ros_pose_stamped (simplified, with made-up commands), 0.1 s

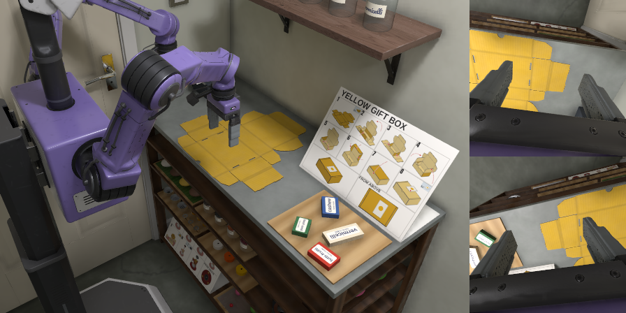R 432 -165 241, -1 0 -100, 0 100 0, 94. L 432 165 242, -1 0 -100, 0 100 0, 94. Base. Camera -127 -1044 980, 44 65 -62, 83 -56 1
right_pose: {position: {x: 0.4317, y: -0.1646, z: 0.2413}, orientation: {x: 0.000, y: -1.000, z: 0.001, w: 0.003}}
right_gripper: {position: 0.0940}
left_pose: {position: {x: 0.4317, y: 0.1653, z: 0.2416}, orientation: {x: 0.000, y: -1.000, z: 0.002, w: 0.003}}
left_gripper: {position: 0.0940}
base: {forward: 0.0000, left: 0.0000, turn_left: 0.000}

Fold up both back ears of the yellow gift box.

right_pose: {position: {x: 0.4299, y: -0.1653, z: 0.2419}, orientation: {x: 0.000, y: -1.000, z: 0.001, w: 0.002}}
left_pose: {position: {x: 0.4299, y: 0.1646, z: 0.2424}, orientation: {x: 0.000, y: -1.000, z: 0.001, w: 0.002}}
base: {forward: 0.0407, left: 0.0002, turn_left: 0.012}
